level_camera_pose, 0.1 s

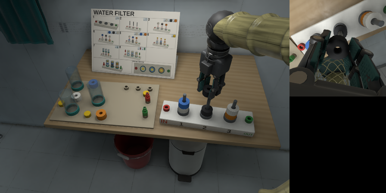R 191 548 559, -1 100 0, 59 1 -81, 38. Base. Camera 722, -4 72 70, 100 6 0
R548637390499600500559501419038 B500500500

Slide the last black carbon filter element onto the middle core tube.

R549639389499600500559501420036
